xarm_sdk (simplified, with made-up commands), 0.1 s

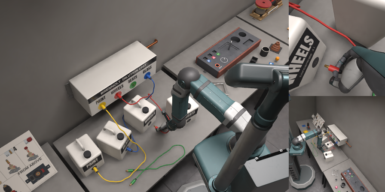R 458 235 44, 16 74 -66, 42 -66 -63, 3, tips 18 34 107, 18 59 109, 7 45 62. Base. Camera -316 564 1469, 58 -18 -79, -30 -95 0
arm.set_servo_cartesian([457.7, 234.6, 43.6, -136.3, -24.3, 11.0])
arm.set_gripper_position(26)
arm.move_thumb(17.8, 34.0, 106.7)
arm.move_index(18.0, 59.0, 109.2)
arm.move_middle(6.7, 45.0, 62.1)
base.move(0.0, 0.0, 0.0)

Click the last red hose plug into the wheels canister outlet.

arm.set_servo_cartesian([436.7, 220.5, 43.3, -136.2, -24.3, 10.4])
arm.set_gripper_position(0)
arm.move_thumb(20.9, 56.4, 92.3)
arm.move_index(23.5, 36.3, 92.9)
arm.move_middle(6.7, 44.3, 62.3)
base.move(-0.1, 0.0, 0.0)
